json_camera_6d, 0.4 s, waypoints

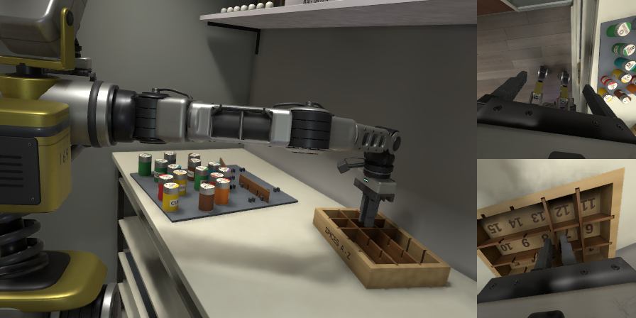R 325 155 935, -10 96 28, -17 -29 94, 18. L -473 -163 1029, -10 96 27, 99 6 16, 110. Base. Camera 444, 10 -96 -27
{"right": {"position": [0.325, 0.155, 0.935], "rotation": [-0.979, -0.050, -0.196, -0.173, -0.292, 0.940], "gripper": 0.018}, "left": {"position": [-0.473, -0.163, 1.029], "rotation": [-0.137, -0.286, 0.949, 0.986, 0.056, 0.159], "gripper": 0.110}, "base": [0.000, 0.000, 0.000]}

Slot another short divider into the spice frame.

{"right": {"position": [0.271, 0.097, 0.989], "rotation": [-0.990, -0.139, 0.013, 0.052, -0.283, 0.958], "gripper": 0.019}, "left": {"position": [-0.474, -0.163, 1.029], "rotation": [-0.137, -0.285, 0.949, 0.986, 0.056, 0.159], "gripper": 0.110}, "base": [0.000, 0.000, 0.000]}
